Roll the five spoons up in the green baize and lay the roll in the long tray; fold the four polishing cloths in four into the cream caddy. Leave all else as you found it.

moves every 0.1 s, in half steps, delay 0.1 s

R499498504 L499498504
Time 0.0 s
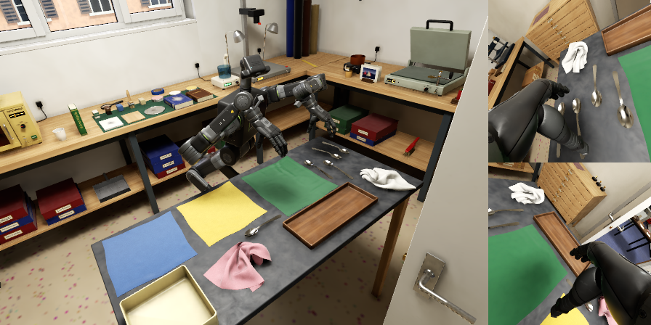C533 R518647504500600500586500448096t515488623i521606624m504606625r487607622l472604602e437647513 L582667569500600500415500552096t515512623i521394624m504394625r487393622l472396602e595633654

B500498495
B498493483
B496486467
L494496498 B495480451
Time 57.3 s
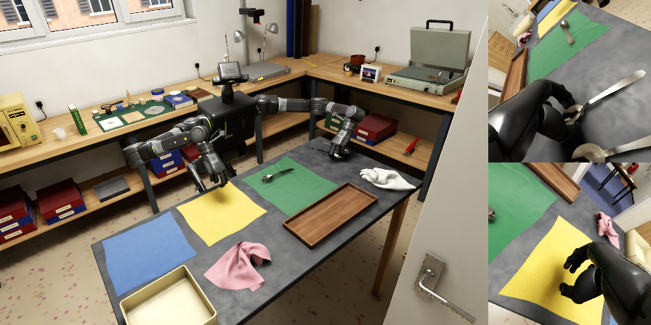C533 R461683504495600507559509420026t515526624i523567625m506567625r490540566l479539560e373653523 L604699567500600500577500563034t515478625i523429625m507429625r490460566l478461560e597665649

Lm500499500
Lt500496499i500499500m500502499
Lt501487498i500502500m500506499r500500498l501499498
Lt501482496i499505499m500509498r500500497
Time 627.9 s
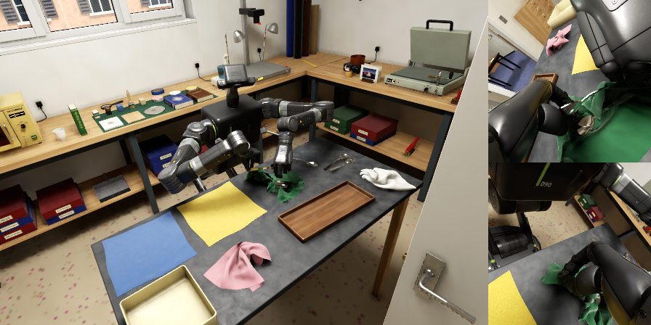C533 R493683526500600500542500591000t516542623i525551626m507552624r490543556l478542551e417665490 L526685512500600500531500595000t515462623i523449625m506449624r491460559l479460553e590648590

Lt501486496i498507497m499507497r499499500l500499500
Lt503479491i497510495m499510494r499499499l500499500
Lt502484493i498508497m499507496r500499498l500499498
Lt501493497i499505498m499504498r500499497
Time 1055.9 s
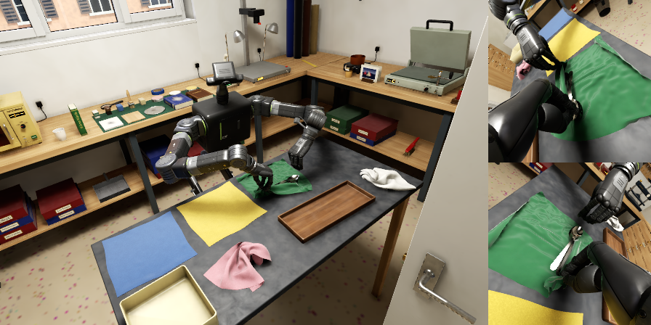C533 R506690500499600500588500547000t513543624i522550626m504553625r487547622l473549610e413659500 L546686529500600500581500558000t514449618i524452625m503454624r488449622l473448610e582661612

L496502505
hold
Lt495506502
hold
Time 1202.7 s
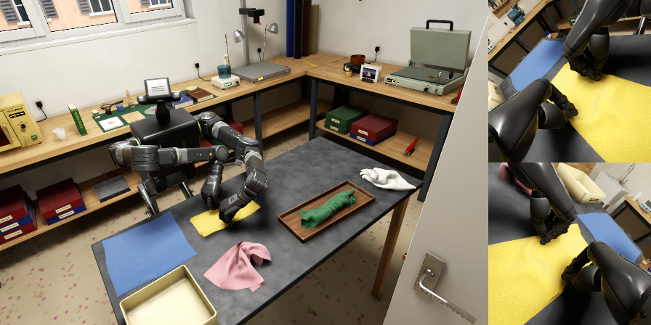C533 R459700484508599493461496408000t511554620i520544623m504559624r487549622l472551609e402629473 L473700465496599510600504509000t512447620i521453625m504444623r488455620l472450609e492661533

R500504500
L499504504
hold
hold
hold
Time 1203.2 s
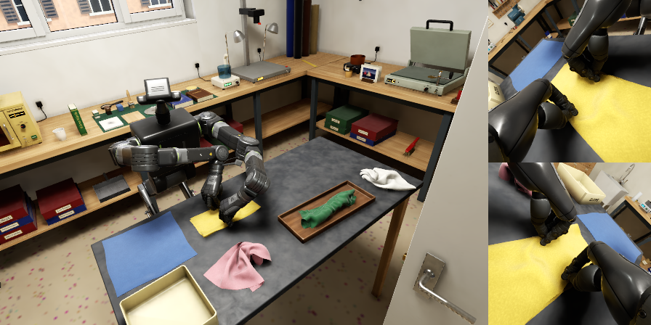C533 R459700484508599493461496408000t511554620i520544623m504559623r487549622l472551609e402629473 L473700465495599510600504509000t512447620i521453625m503444623r488455620l472450609e492662534

R498500499 L499500502
R498498499 L499498502
R498492499 L497492501
R499486502 L497486501
R497478501 L497478503t507478487
R497474501 L497472503
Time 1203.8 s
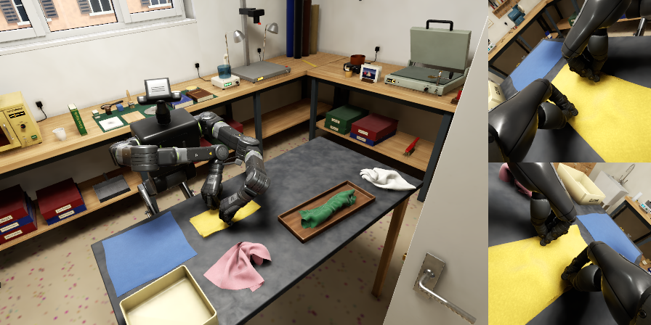C533 R459698484508599493461497408000t511554620i520544623m504560624r487549622l472551609e401628473 L473699465496599511600504509000t512447620i521453625m503444624r488455620l472450609e492661534

R497468501501500498500 L497466503
R498464499 L497462503
R498456499t507519489i499489494r500502500l500502500e491466512 L497456503i498517491r500498500l500499500
R498450499t505511495i500494496m500497499e487450518 L497450503t505485491i499511495m500503499l500497500
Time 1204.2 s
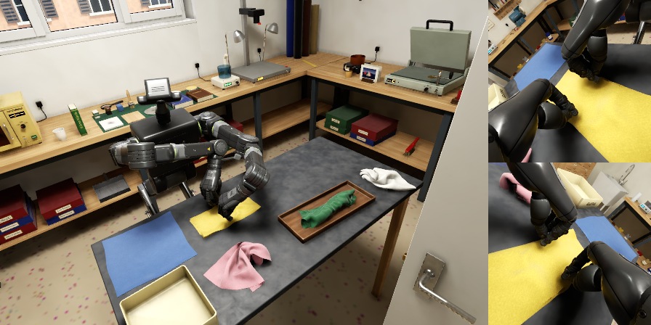C533 R459692484509599493461497408000t511554620i520544623m504560624r487549622l472551609e400624474 L473691465496599510600503509000t512447620i521453625m503444624r488455620l472450609e492657533

R499444502t504503500i501499498m500499500e489454519 L497446503t503492495i500507497m500501500r500497501
R499442502t503495503i501503500m500502501e489458519 L499442502t502501499i500501499m500498501r500497502
R497444501t502493504i500505501m500502501e487454523 L499444502t500508503i498496502m500497502r499497502
R498444499500502500500e487458523 L497444501t500507502
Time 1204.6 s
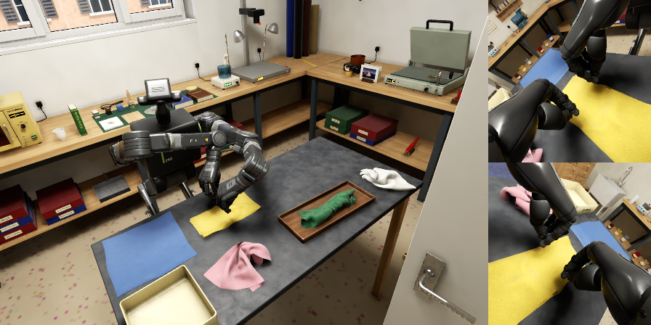C533 R459682484509599493461497408000t512553621i522546623m503561625r487550622l472552609e398617477 L473682465495599510600504509000t513447619i523454624m503442624r488451621l472447609e491653533

R497442501t502494502i501502501e487468517 L497442503t500506502i501498501
R497444501i501502501e489468519 L497444503500498500500r500499500
R500442500t502494501e486460527 L497442501i501498501
R499444502i501502501e488464525 L497444503m500501499
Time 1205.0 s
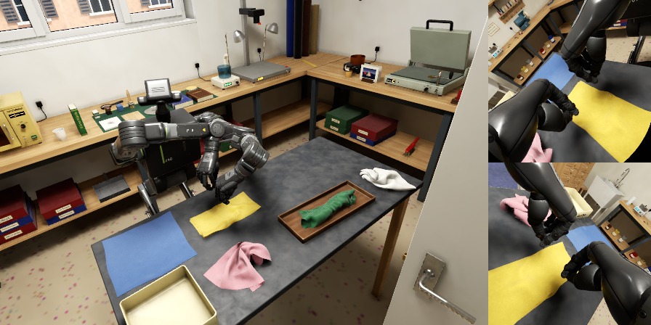C533 R459670483509599493460497408000t511551622i522547623m503562626r487550622l472552609e394607482 L473670465495599510599504510000t511450620i523453625m503440626r487450622l472447609e487644531

R497448501t501495502m501499499 L497448503m501501499
R497454501t501495502 L497454503
R498468499 L497468501
R500478500498502499500i501502501 L499480502
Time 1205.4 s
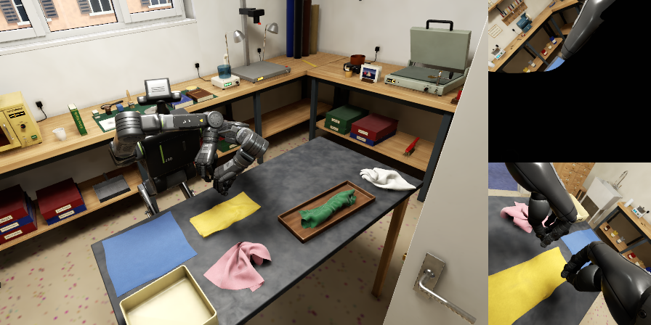C533 R459662484508599493460497408000t511550622i523547623m504562625r487550622l472552609e392603485 L473662465495599510599504510000t511451620i523452625m504441625r487449622l472447609e483639529

L499490504
Ri501502501
hold
hold
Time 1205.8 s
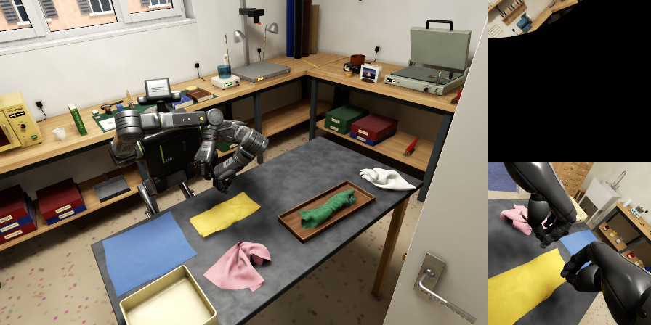C533 R460660483509599492459497409000t511548622i524548624m504562625r487551622l472552609e392602485 L473660465495599510599504510000t511451620i523452625m504441625r487449622l472447609e480636528

hold
hold
Ri500501500 Le499492502
Rt502498501
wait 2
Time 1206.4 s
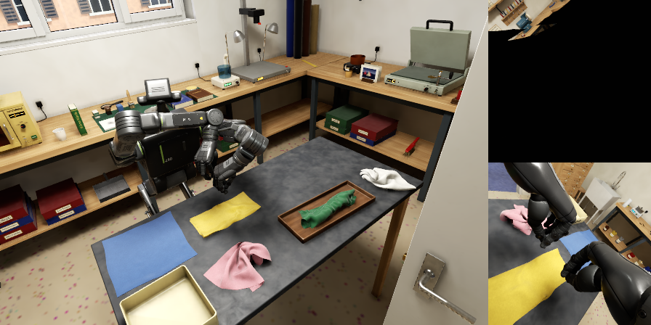C533 R459660483509599492459497409000t511548622i523548624m504562625r487550622l472552609e392602485 L473660465496599510599503510000t511451620i523452625m504441625r487449622l472447609e481635529

R497498501
hold
L496498505
R497500501t502495501i500503501m500502500r500503500l500503500 L496502505500498500500t501507502i501496501m500499500r500497500l500498500
R499508502t501482503i501514503m500509501r500510501l498511502 L497510503t500520504i502485504m500490501r500490501l498490502
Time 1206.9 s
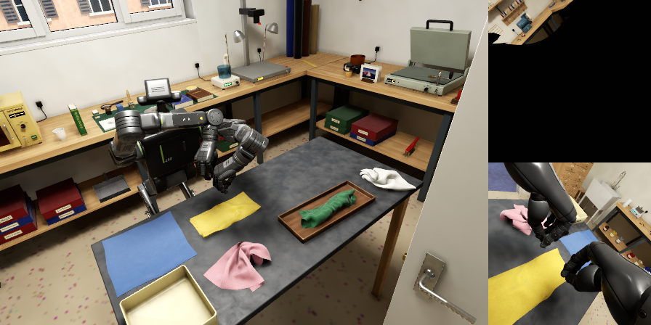C533 R459660483509599492459497409000t511548623i523548624m504562625r487551622l472553609e392602485 L473660465495599510599504510000t511451620i523452625m504441625r487449622l472447609e481635529

R499522502501502498500t502470503i501528502m500517501r499527501l499527501 L499522502502498501500t501533503i502471504m500481501r500473501l499475501
R499536502499504497500t501467502i501528501m500517501r500529500 L499536502504496500500t501533501i501468502m500484500r500471500l499476500
R497550501498506495500t501477500i500522499m500513500l502520498 L497550501504494500500t501522499i501477499m500486499l502480498e528528511
R499562502498506495500t501488499i498511499l502510498 L497560501504494500500t501510500i498488498l502489498e529532513
